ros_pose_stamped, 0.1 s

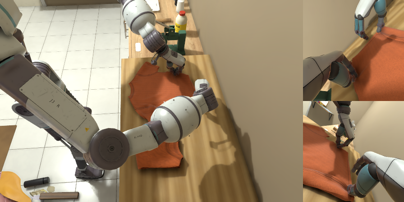R 729 -47 31, 16 21 -96, 22 95 24, 47, tips 23 26 153, 30 93 155, 6 93 155. L 624 146 22, 1 18 -98, -100 9 1, 0, tips 20 -58 150, 31 -65 154, 6 -62 154. Base. Camera 437 -731 922, 4 60 -80, 100 -7 0
right_pose: {position: {x: 0.7292, y: -0.0471, z: 0.0307}, orientation: {x: 0.118, y: 0.984, z: 0.113, w: 0.070}}
right_gripper: {position: 0.0465}
right_thumb: {thumb_x: 0.0225, thumb_y: 0.0259, thumb_z: 0.1529}
right_index: {index_x: 0.0301, index_y: 0.0927, index_z: 0.1545}
right_middle: {middle_x: 0.0058, middle_y: 0.0929, middle_z: 0.1545}
left_pose: {position: {x: 0.6244, y: 0.1461, z: 0.0221}, orientation: {x: -0.672, y: 0.735, z: 0.066, w: 0.064}}
left_gripper: {position: 0.0000}
left_thumb: {thumb_x: 0.0196, thumb_y: -0.0582, thumb_z: 0.1502}
left_index: {index_x: 0.0308, index_y: -0.0651, index_z: 0.1540}
left_middle: {middle_x: 0.0063, middle_y: -0.0615, middle_z: 0.1542}
base: {forward: 0.0000, left: 0.0000, turn_left: 0.000}

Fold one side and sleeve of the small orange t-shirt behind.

right_pose: {position: {x: 0.7307, y: -0.0600, z: 0.0247}, orientation: {x: 0.118, y: 0.984, z: 0.114, w: 0.070}}
right_gripper: {position: 0.0593}
right_thumb: {thumb_x: 0.0195, thumb_y: 0.0129, thumb_z: 0.1539}
right_index: {index_x: 0.0301, index_y: 0.0928, index_z: 0.1545}
right_middle: {middle_x: 0.0059, middle_y: 0.0930, middle_z: 0.1545}
left_pose: {position: {x: 0.6243, y: 0.1471, z: 0.0201}, orientation: {x: -0.672, y: 0.734, z: 0.069, w: 0.064}}
left_gripper: {position: 0.0006}
left_thumb: {thumb_x: 0.0246, thumb_y: -0.0789, thumb_z: 0.1407}
left_index: {index_x: 0.0286, index_y: -0.0472, index_z: 0.1465}
left_middle: {middle_x: 0.0066, middle_y: -0.0525, middle_z: 0.1488}
base: {forward: 0.0001, left: 0.0000, turn_left: 0.000}
